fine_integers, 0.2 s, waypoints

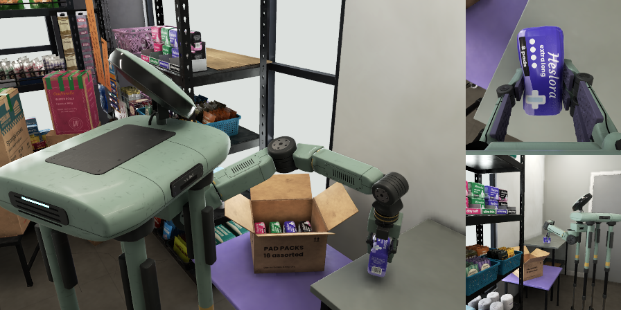R 408 -568 917, 24 1 -97, 2 -100 0, 45. Base. Camera -610 -629 1641, 81 44 -40, 47 -88 -2
40786,-56772,91693,-31108,-309,-3859,4458,0,0,0

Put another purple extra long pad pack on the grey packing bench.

40461,-57400,89792,-31119,-1002,-3778,4359,8,23,1
